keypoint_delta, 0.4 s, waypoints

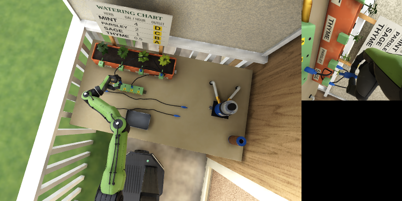R -193 1067 288, 98 17 0, 0 -5 100, 1, tips 16 35 106, 21 57 109, 6 45 62, -10 43 55. Base. Camera 1234, -1 99 16, 100 1 0

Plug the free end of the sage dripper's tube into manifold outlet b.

R518528518489531477493533468t502509496i499490494m500499501r500499501 B500500500
